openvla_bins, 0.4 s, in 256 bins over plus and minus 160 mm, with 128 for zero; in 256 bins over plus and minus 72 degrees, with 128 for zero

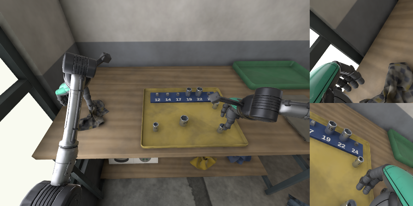R 263 66 523, -1 70 72, 32 -68 66, 45, tips 15 17 124, 23 76 126, 6 77 125, -10 40 66, -22 39 60. L -270 1 530, -1 71 70, 87 35 -35, 60, tips 15 -9 124, 21 -84 126, 4 -85 125, -12 -85 122, -28 -87 109. Base. Head -1 39. Camera 487, 0 -71 -70

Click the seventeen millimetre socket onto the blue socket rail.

128 139 138 127 134 134 91 128 132 128 128 123 128 128 124 128 128 128 128 128 128 128 128 128 128 128 128 128 160 128 128 128 128 128 128 128 128 128 128 128 128 128 128 128 128 128 128 128 128
